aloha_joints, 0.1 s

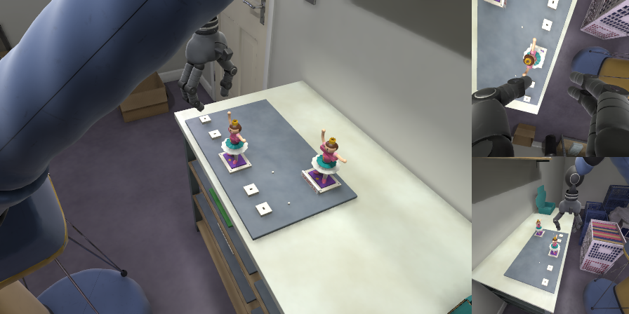R joints 136 27 -116 119 -71 33 -7, 622 -87 286, 0 -4 -100, -100 -8 0, 70, tips 0 -47 175, 15 46 177, -15 46 177. Torso joints 600. Camera 252 -729 764, 42 59 -69, 82 -57 1
[2.371, 0.473, -2.018, 2.079, -1.231, 0.584, -0.121, 0.46, 0.000, -0.047, 0.175, 0.015, 0.046, 0.177, -0.015, 0.046, 0.177, 0.600]

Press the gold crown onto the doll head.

done
